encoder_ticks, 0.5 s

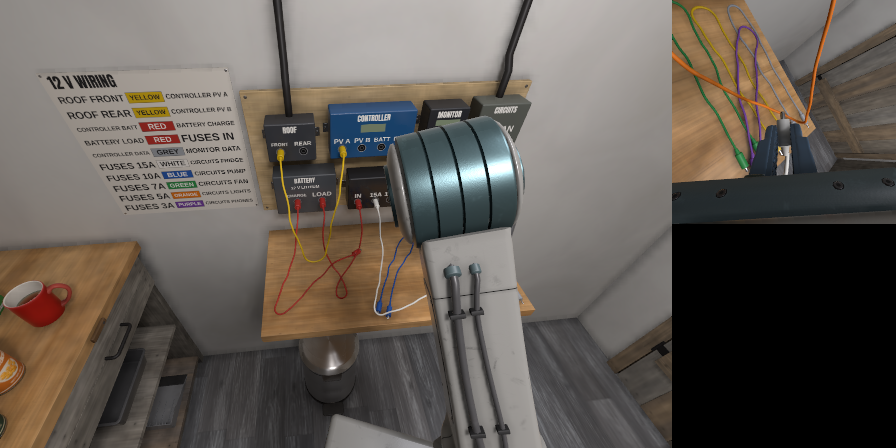R joints -42 30 -32 117 -58 35 66, 576 -13 1022, 41 -61 -68, -16 -78 60, 13. Torso joints 560. Base. Head 15 43. Camera 4 171 1577, 71 18 -68, 25 -97 0
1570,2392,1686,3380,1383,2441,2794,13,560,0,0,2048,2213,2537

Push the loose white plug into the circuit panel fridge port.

1539,2386,1551,3418,794,2332,2976,0,560,0,0,2048,2213,2537
